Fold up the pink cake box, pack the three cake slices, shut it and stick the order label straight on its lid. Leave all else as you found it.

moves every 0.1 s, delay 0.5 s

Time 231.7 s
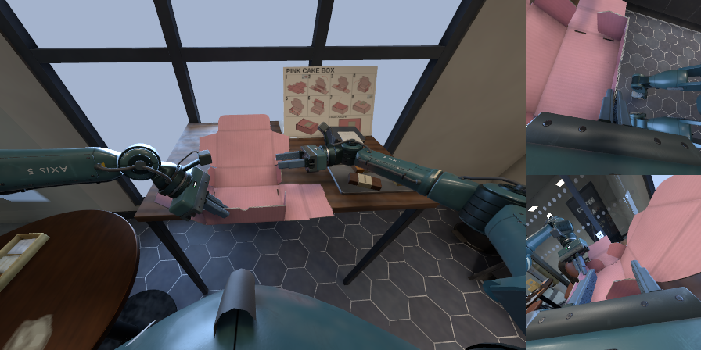C541 R511578357401510493497530595062e605561297 L477590318561579504506500400003e382529276 E494542

R497509496489500500500
R500500483505500500500
R501500475512499500500
R501503473512498500500 L500500501500500500500
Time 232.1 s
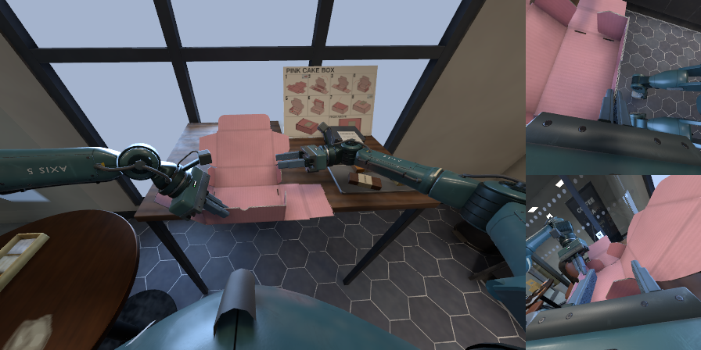C541 R510579357401510493497531595062e605560298 L477590318561579504506500400003e382529276 E494542

R500507473509498500500
R499511473508499499500
R499514475510498499500
R498517477513497499500
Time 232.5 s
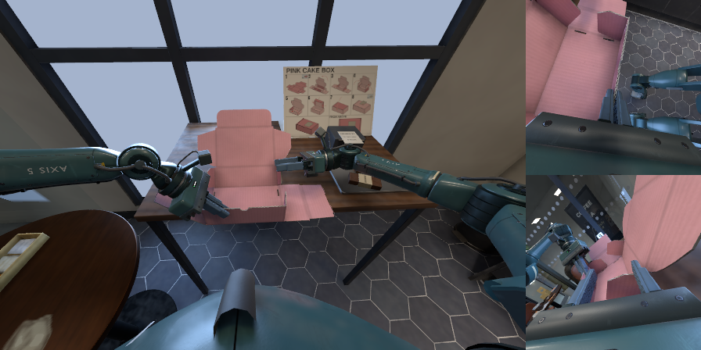C541 R510581354401510494498541591063e605561297 L477590317562579504506500400003e382529276 E494542

R498516484515497500500
R498515490515497500500e500505497 L501500501
R498513492510497499500
R497511494504497498508
